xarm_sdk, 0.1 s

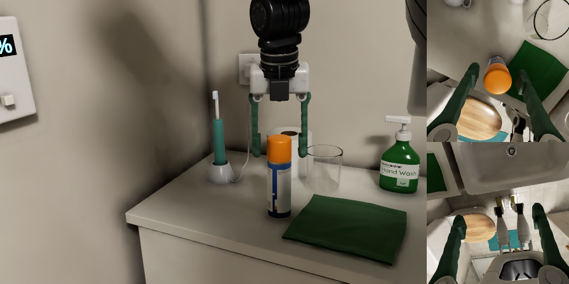R 429 61 391, 0 0 -100, 0 -100 0, 124. L 527 569 145, 16 6 -98, 34 -94 0, 70. Camera -144 325 408, 82 47 -33, 48 -87 -6
right.set_servo_cartesian([428.9, 61.3, 391.4, 180.0, -0.1, 0.0])
right.set_gripper_position(850)
left.set_servo_cartesian([527.5, 569.5, 145.0, 179.9, -10.1, 20.0])
left.set_gripper_position(479)

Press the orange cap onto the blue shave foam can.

right.set_servo_cartesian([429.1, 61.5, 391.2, 180.0, -0.1, 0.0])
left.set_servo_cartesian([527.4, 569.7, 144.7, 179.9, -10.1, 20.0])
left.set_gripper_position(483)
